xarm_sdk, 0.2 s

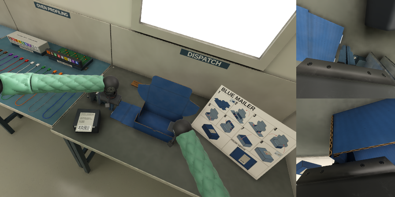R 862 -173 26, 49 10 -87, -18 98 1, 9. L 765 232 12, -1 3 -100, -29 96 3, 2. Base. Camera 321 -195 808, 61 27 -74, 53 -84 13
right.set_servo_cartesian([862.0, -173.2, 26.0, 179.3, 30.1, -169.8])
right.set_gripper_position(71)
left.set_servo_cartesian([764.8, 232.3, 12.4, 178.2, 0.1, -163.0])
left.set_gripper_position(13)
base.move(0.0, 0.0, 0.0)

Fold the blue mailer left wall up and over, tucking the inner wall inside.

right.set_servo_cartesian([861.9, -173.2, 24.7, 178.3, 30.1, -170.2])
right.set_gripper_position(54)
left.set_servo_cartesian([769.4, 219.6, 9.0, 178.2, 0.2, -163.2])
left.set_gripper_position(52)
base.move(0.0, 0.1, 0.0)
